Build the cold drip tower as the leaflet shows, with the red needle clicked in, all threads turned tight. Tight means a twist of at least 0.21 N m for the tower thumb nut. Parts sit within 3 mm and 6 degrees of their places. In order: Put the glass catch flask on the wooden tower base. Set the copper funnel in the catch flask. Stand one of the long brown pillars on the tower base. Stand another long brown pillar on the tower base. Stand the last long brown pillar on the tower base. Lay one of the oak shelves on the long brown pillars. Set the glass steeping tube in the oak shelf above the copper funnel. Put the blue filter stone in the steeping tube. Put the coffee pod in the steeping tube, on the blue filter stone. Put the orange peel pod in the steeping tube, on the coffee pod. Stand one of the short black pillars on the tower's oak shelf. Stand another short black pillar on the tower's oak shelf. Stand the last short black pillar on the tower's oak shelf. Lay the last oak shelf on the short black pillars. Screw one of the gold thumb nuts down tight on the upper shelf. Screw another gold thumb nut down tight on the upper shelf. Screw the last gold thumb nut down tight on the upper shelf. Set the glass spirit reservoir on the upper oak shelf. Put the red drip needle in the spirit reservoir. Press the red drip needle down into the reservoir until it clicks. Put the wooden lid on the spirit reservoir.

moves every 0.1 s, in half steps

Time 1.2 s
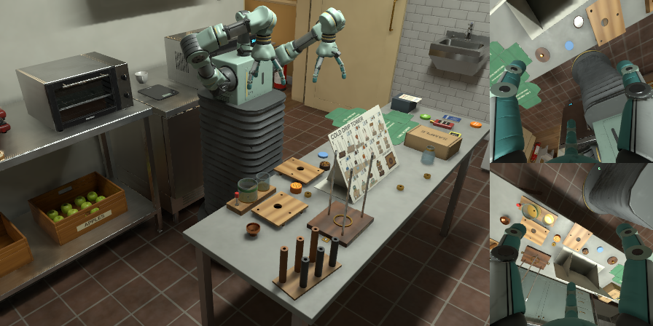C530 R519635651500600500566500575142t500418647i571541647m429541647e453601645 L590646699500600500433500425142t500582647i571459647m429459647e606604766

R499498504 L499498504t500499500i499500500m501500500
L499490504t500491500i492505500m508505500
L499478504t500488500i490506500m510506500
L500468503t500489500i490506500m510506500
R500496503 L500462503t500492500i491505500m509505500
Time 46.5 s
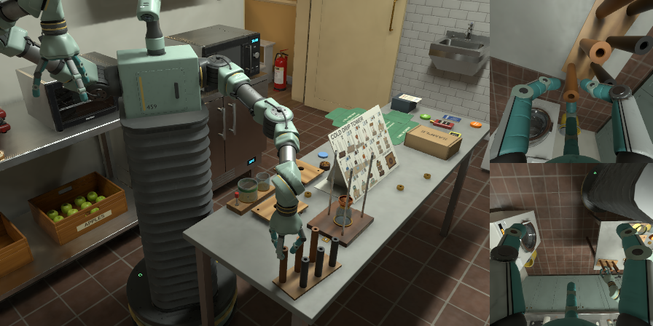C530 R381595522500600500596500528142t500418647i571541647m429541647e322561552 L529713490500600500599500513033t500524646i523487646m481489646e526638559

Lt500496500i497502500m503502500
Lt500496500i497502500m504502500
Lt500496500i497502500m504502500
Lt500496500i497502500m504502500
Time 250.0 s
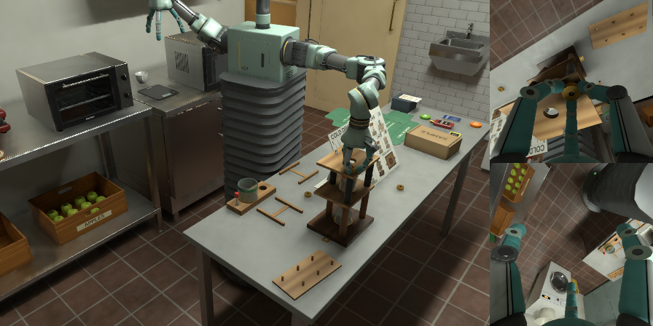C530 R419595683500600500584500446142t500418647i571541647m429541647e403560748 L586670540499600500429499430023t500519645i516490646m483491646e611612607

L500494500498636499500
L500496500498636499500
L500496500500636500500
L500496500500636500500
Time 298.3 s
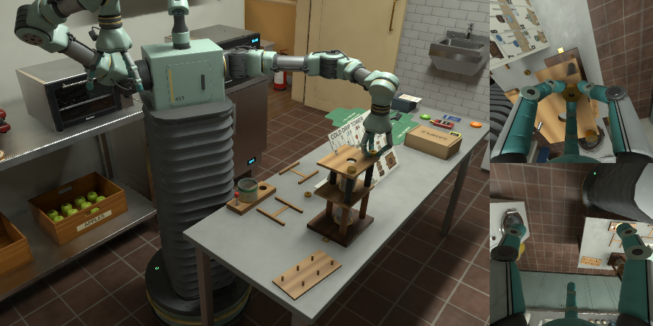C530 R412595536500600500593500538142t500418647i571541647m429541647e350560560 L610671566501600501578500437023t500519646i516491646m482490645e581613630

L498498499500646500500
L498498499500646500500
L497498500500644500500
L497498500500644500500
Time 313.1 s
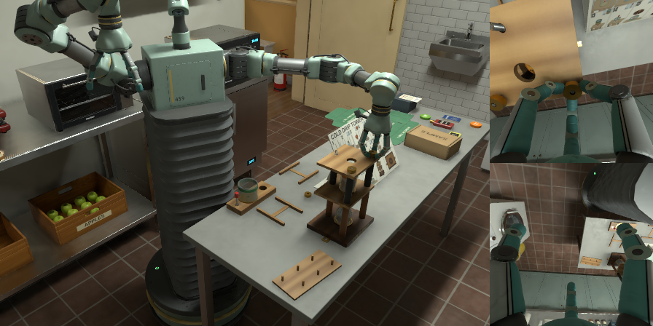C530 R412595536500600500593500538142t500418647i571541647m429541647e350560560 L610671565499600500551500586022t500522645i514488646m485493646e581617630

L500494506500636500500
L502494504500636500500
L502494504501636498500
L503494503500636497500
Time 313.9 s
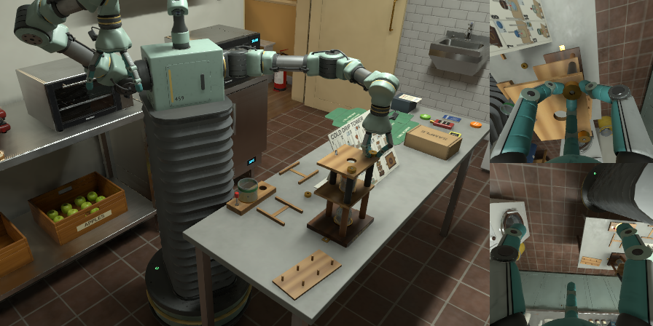C530 R412595536500600500593500538142t500418647i571541647m429541647e350560560 L610671566500600502586501449022t500522645i514488646m485492646e581612629

L506494500498636499500
L504494498498636499500
L504494498498636499500
L504494498498636499500
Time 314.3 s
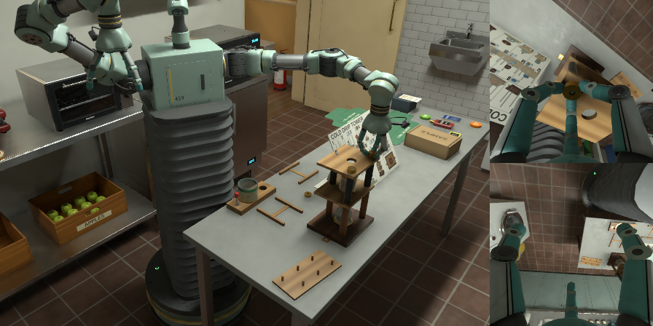C530 R412595536500600500593500538142t500418647i571541647m429541647e350560560 L610671566500600501525501403022t500521645i514488646m485491646e581611630

L503494497498636499500
L503494497498636499500
L501494496498636499500
L501494496498636499500
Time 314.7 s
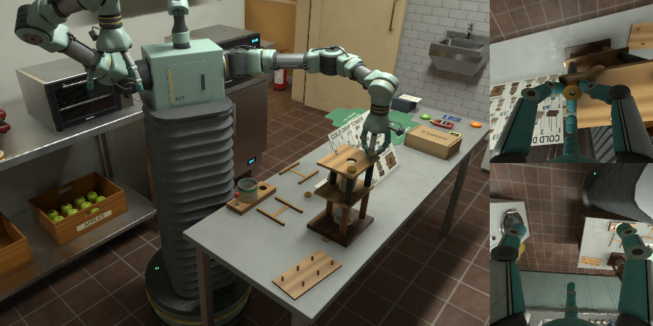C530 R412595536500600500593500538142t500418647i571541647m429541647e350560560 L610671566501600501450501413022t500522645i514488646m485492646e581609630

L500494494500638500500t500482491i476523480
L498494496500638500500
L497494495500638500500
L497494495499636502500
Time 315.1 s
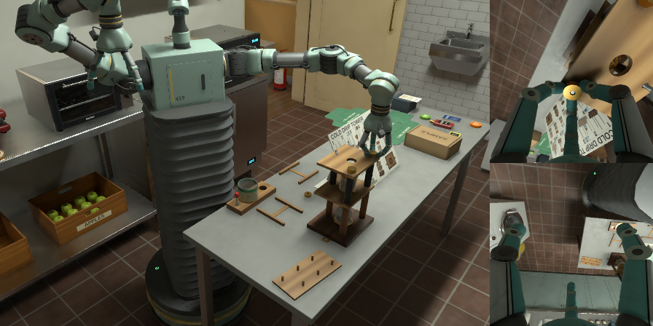C530 R412595536500600500593500538142t500418647i571541647m429541647e350560560 L611671566501600500403501475022t500522645i514489646m485492646e581608630

L495494496499628502500
L494494498499592502500
L494494498500552500500
hold
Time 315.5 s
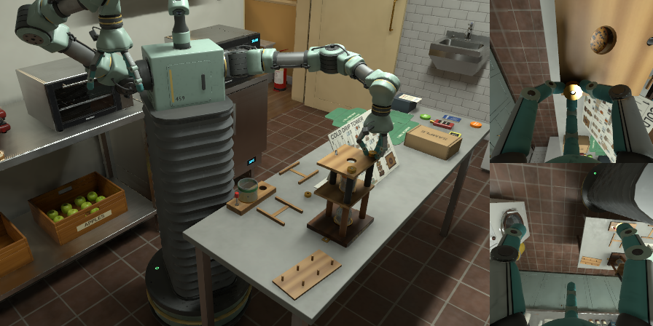C530 R412595536500600500593500538142t500418647i571541647m429541647e350560560 L611671566500600500403500524022t500523645i514489646m485492645e581607630

hold
Li476522480m527512482
hold
L493494499498498499500t500490496i486512492m514507493
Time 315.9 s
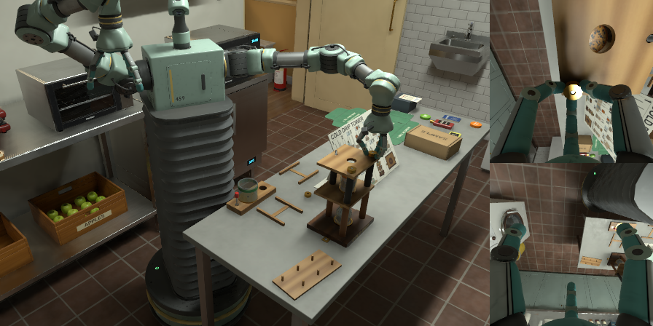C530 R412595536500600500593500538142t500418647i571541647m429541647e350560560 L611671566500600500403501526022t500523645i514489646m485492645e581607630

L491494498498496499500t500499500i499500500m500501500
L493494499500482500500t500501500i501499500m499499500
L493496499500462500500t500503500i502499500m498499500
L496496499500432500500m500500499
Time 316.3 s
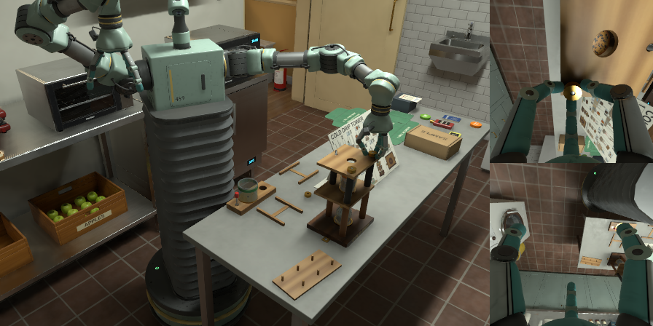C530 R412595536500600500593500538142t500418647i571541647m429541647e350560560 L611671565501600500401501513029t500525645i516487647m482489647e581607630

L494496500500402500500
L496496502498380499500t500498500
L496496502498370499500t500496500m501503499
L496496502498366499500m502504498
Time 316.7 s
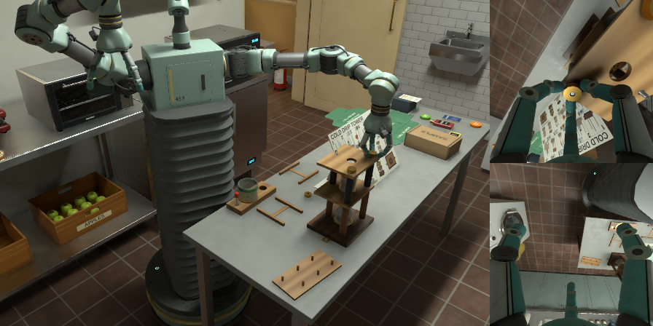C530 R412595536500600500593500538142t500418647i571541647m429541647e350560560 L611671565501600500414501449028t500523645i517488647m481488647e581608630

L496496502500364500500
L496496502500362500500m503505498
L497496500498362499500
L497496500498364499500t500499499
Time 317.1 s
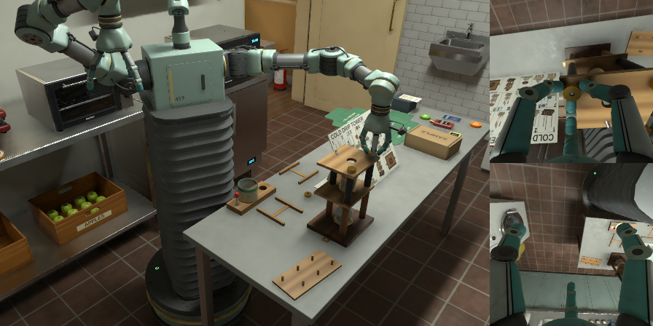C530 R412595536500600500593500538142t500418647i571541647m429541647e350560560 L611671566501600501476501403028t500523646i517487647m481489646e581609630

L497496500498364499500m503505498
L497496500498364499500m503506498
L498496499498362499500i500500499m504506498
L498498499498362499500
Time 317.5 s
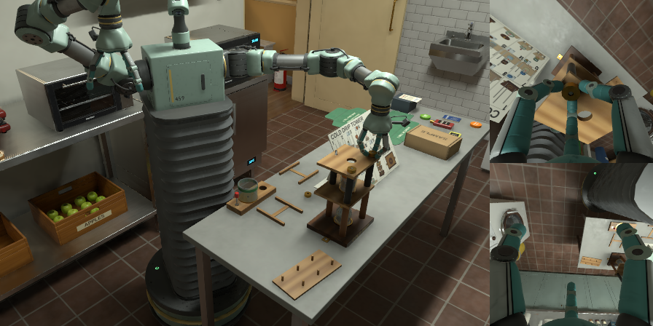C530 R412595536500600500593500538142t500418647i571541647m429541647e350560560 L610671565501600501552500415028t500522645i518487647m481491646e581611630

L499498502500362500500
L499498502500364500500i498501499m505505497
L500498503500364500500
L500498503498364499500i497501499m504504498
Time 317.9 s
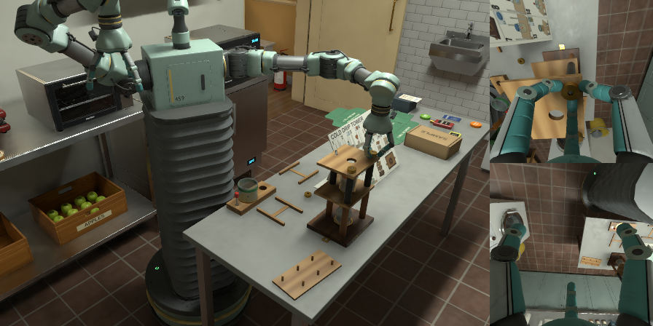C530 R412595536500600500593500538142t500418647i571541647m429541647e350560560 L610671565500600501597500477027t500522645i519487646m482492645e581613629

L500496503498362499500i496501499
L500496503498362499500
L500496503500362500500m504503498
L499498502500364500500i495501499
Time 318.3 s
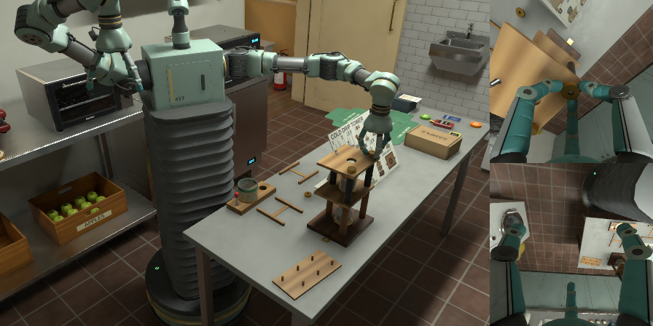C530 R412595536500600500593500538142t500418647i571541647m429541647e350560560 L611671565500600500585500553027t500522645i519487646m482492645e581614630

L497498503500364500500m504502498
L497498503498364499500
Re507500495 L497496503498362499500i495501498m503501499e498522493
L497496503500362500500i494501498
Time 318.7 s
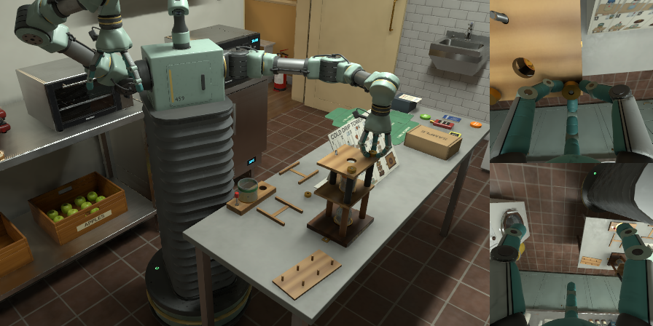C530 R412595536500600500593500538142t500418647i571541647m429541647e350560560 L611671565500600500522500598026t500522645i518488646m483492645e581617630

L497496503500364500500
L496498502500364500500i494501498
L496498502500364500500t500499500m503501499
L496498502500386500500m503500499
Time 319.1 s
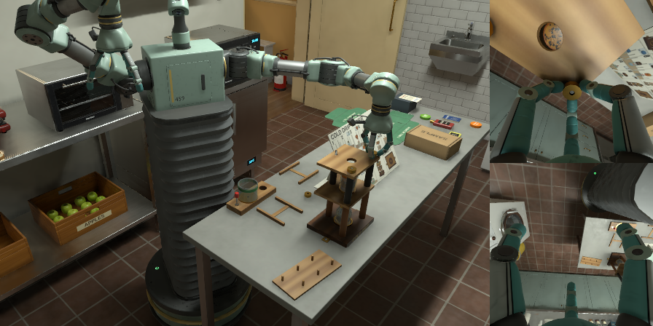C530 R412595536500600500593500538142t500418647i571541647m429541647e350560560 L611671565500600500447500585026t500523645i516487646m483491645e581620629

L496496502500428500500
hold
L496496502t500498500i496502499
hold
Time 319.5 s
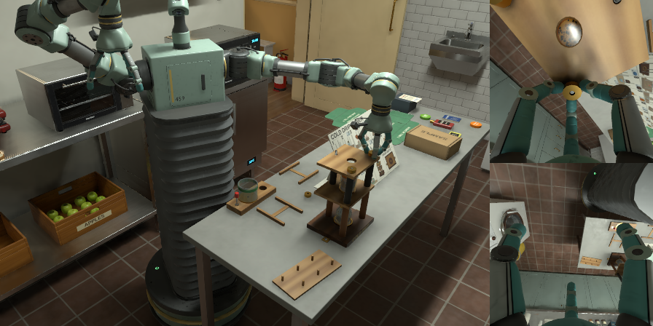C530 R412595536500600500593500538142t500418647i571541647m429541647e350560560 L611671565500600500430500571026t500523646i515487646m483490645e581621629

hold
L496498502500502500500i496506498m504502499
L496498502500504500500t500493497i490510494m510506495
L496498502500510500500t500487495i483513490m517510491
L496496502500516500500t500483492i479515486m521512487
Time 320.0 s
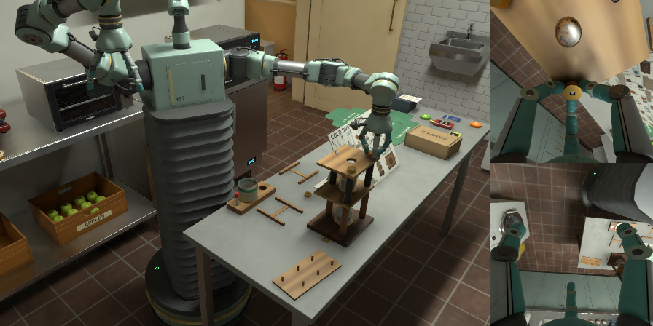C530 R412595536500600500593500538142t500418647i571541647m429541647e350560560 L611671565500600500432500573023t500522645i514488646m484491645e581621629

L496496502500532500500t500481491i477516484m523513485
L496496502500552500500t500479489i476518482m525513483
L496496502500584500500
L497496503501610498500t500482491i480517485m523511486
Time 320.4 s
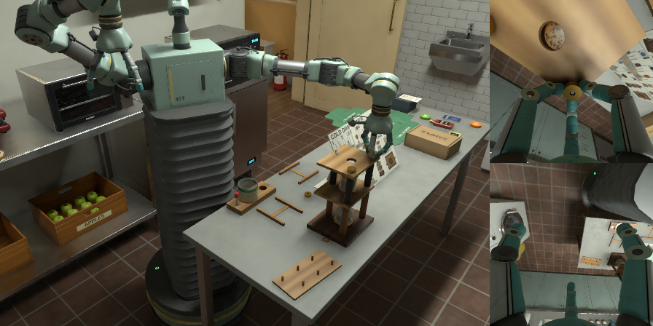C530 R412595536500600500593500538142t500418647i571541647m429541647e350560560 L611671565500600500460500592022t500522645i513488645m484492645e581620629

L497496503498626499500t500486494i485514490m518508491
L497496503498632499500i485515490
L499496502500636500500
L499496502501636498500t500485493i483515488m519509489
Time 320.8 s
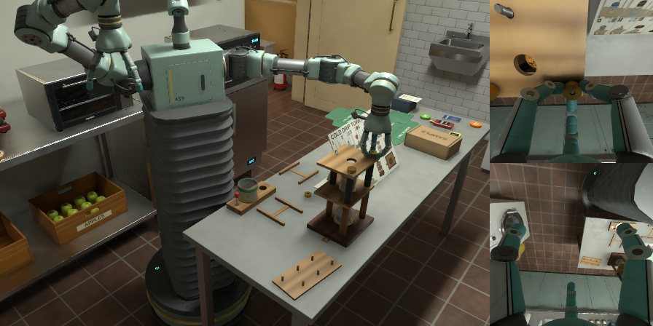C530 R412595536500600500593500538142t500418647i571541647m429541647e350560560 L610671565500600500535500594023t500522645i514488646m484492645e581618630

L499496502501636498500t500482492i480517486m521511487
L500496503500636500500t500480490i477518483m523512485
L500496503500636500500t500479490i476519482m524513484
L502496501500636500500
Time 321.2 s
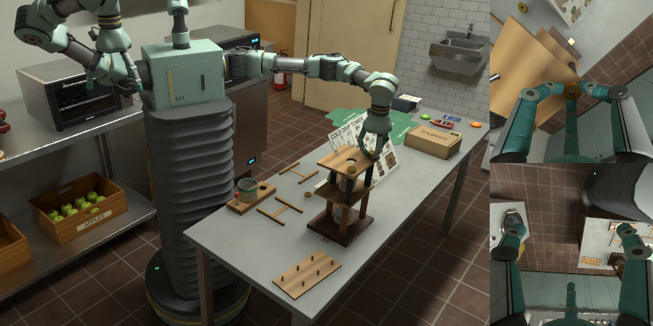C530 R412595536500600500593500538142t500418647i571541647m429541647e350560560 L610671565500600500591500542022t500521645i514487646m485492645e581615630

L502496501498636499500
L502496501498636499500
L502496501498636499500
L503496500500636497500
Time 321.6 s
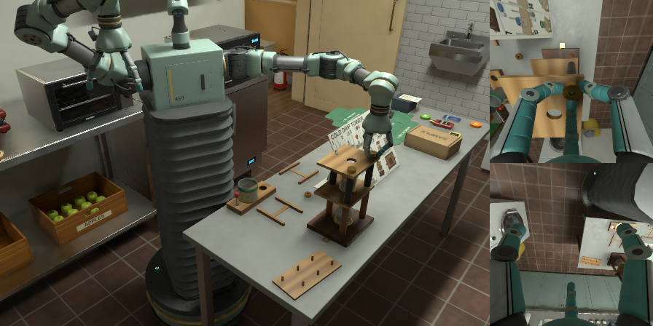C530 R412595536500600500593500538142t500418647i571541647m429541647e350560560 L610671565500600500594500466022t500521645i514487646m485491645e581614630

L501496498500636497500
L501496498500636497500
L501496498500636500500t500481490i477521481
L501496498500636500500
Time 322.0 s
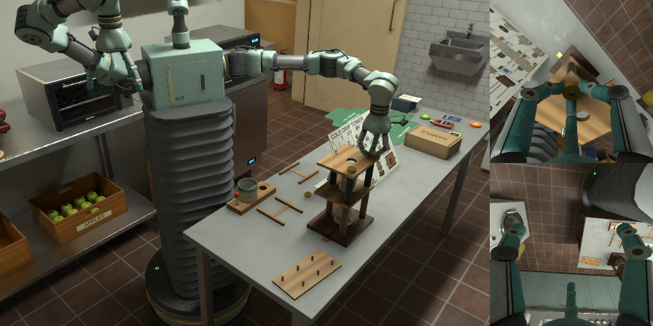C530 R412595536500600500593500538142t500418647i571541647m429541647e350560560 L610671566500600500543500410022t500521645i513487646m485491645e581612630

L501496498500638500500
L500496497498638499500
L500496497498636499500
L500496497500636500500i478522482m525514483
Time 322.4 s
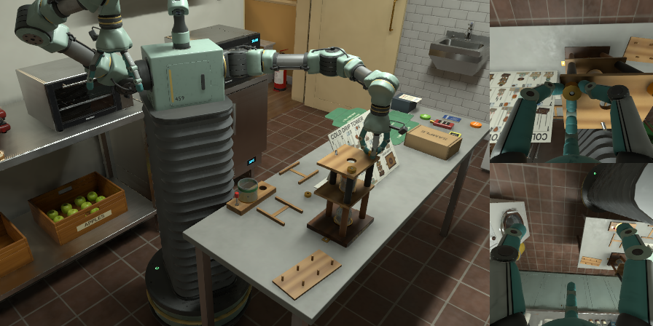C530 R412595536500600500593500538142t500418647i571541647m429541647e350560560 L610671566500600500466500406022t500521645i513487645m484491645e581610630

L498496496500636500500
L497496497500638500500
L497496497500638500500
L497496497500636500500
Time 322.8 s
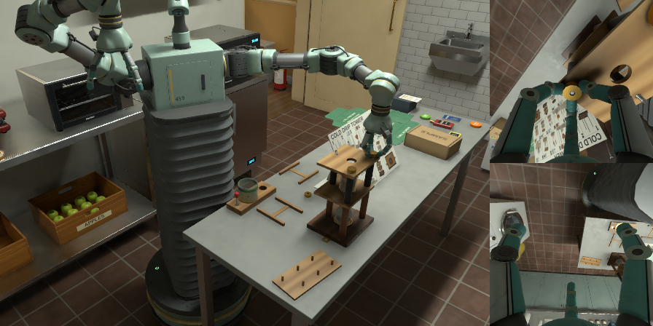C530 R412595536500600500593500538142t500418647i571541647m429541647e350560560 L611671566500600500409500458022t500521645i513487645m484492645e581609630

L497496497500636500500
L496496499500630500500
L496496499500594500500
hold
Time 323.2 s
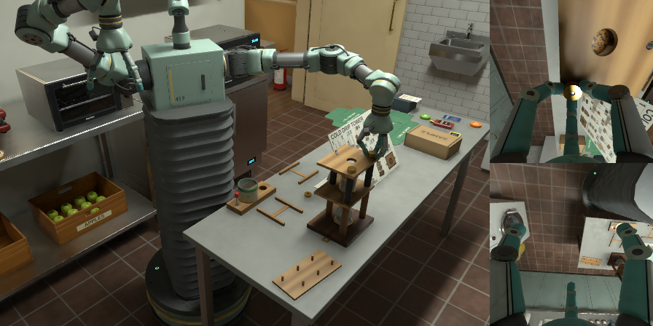C530 R412595536500600500593500538142t500418647i571541647m429541647e350560560 L611671566500600500403500522022t500522645i513488645m484492645e581607630

hold
hold
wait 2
L494496500498498499500t500489495i488511492m514506493
L494496500498492499500t500499500i499500500m501500500
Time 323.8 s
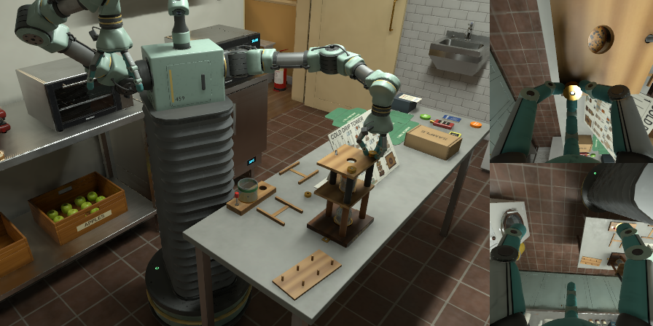C530 R412595536500600500593500538142t500418647i571541647m429541647e350560560 L611671566500600500403500526023t500522645i514488645m484492645e580607630

L494496500500474500500t500501500i501499500m499499500
L494496500500450500500t500503500i502499500m498499500
L494498500500418500500
L496498502498390499500t500501500
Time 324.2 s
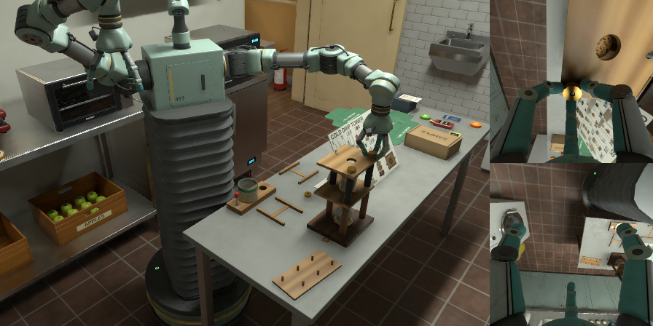C530 R412595536500600500593500538142t500418647i571541647m429541647e350560560 L611671565500600500400500502029t500525646i516486646m481489646e581608630

L496498502498372499500t500498500m501502499
L497496503500366500500
L496496502500364500500m502503499
L496496502500362500500
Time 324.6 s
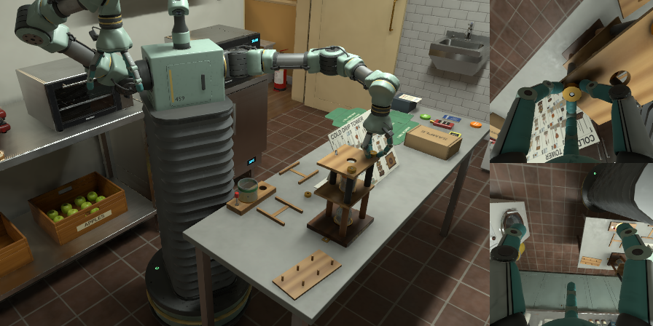C530 R412595536500600500593500538142t500418647i571541647m429541647e350560560 L610671565500600500425500434028t500523645i516486646m481489646e581609630

L497496500498362499500m502503499
L497496500498362499500
L497496500498362499500m503503498
L497496500498362499500
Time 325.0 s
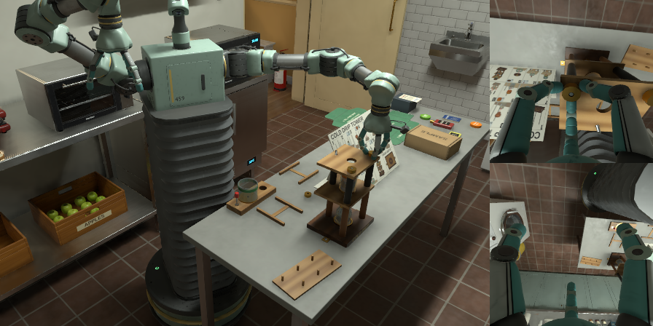C530 R412595536500600500593500538142t500418647i571541647m429541647e350560560 L610671565500600500495500400029t500523645i517486646m481489646e581610630

L497498500498362499500m503504498
L497498500500362500500
L497498500499362502500m503504498
L497496500500362500500i498501499
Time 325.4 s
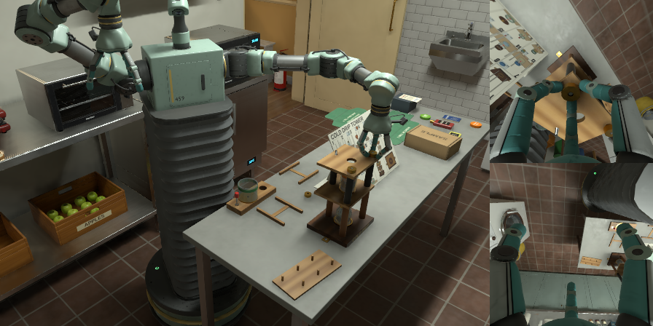C530 R412595536500600500593500538142t500418647i571541647m429541647e350560560 L610671565500600500568500427029t500523645i518486646m481490645e581612630

L499496502498362499500i497501499
L499496502498362499500m503503499
L499496502498362499500
L499498502500362500500i496501498
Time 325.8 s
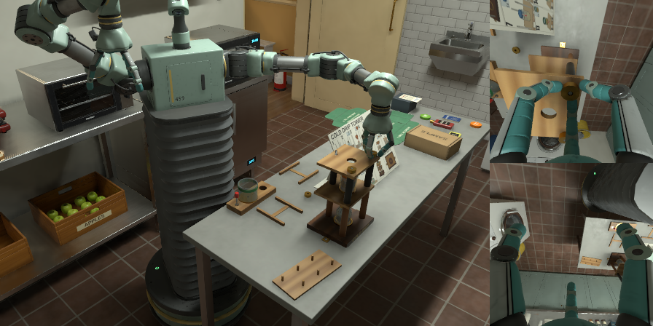C530 R412595536500600500593500538142t500418647i571541647m429541647e350560560 L610671565501600500600499497028t500523645i518486646m482491645e581614630

L499498502499362502500i495501498
L499498502499362502500i495501498
L497498503500362500500
L497496503500362500500i495502498m502501499
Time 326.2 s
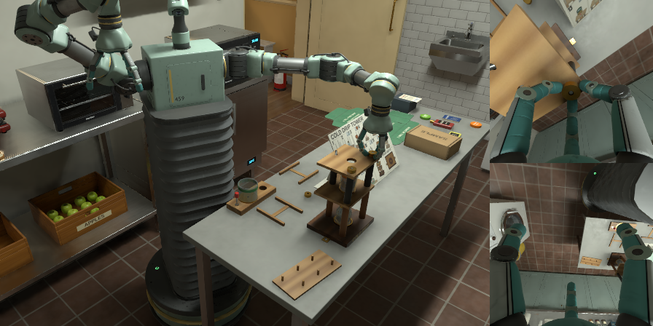C530 R412595536500600500593500538142t500418647i571541647m429541647e350560560 L610671565500600500572500570027t500523646i517486646m483492644e581616630

L497496503500362500500
L497496503498362499500
L497498503498362499500m501501500
L497498503500362500500t500499499i497502499
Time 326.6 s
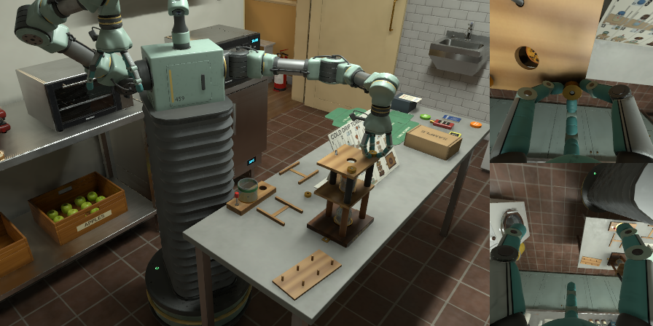C530 R412595536500600500593500538142t500418647i571541647m429541647e350560560 L610671565501600500501500600026t500524646i515486645m483491645e581618630

L497496503499362502500m500501500
L496498502499370502500t500498499
L496498502500408500500
L496498502500450500500i498501500
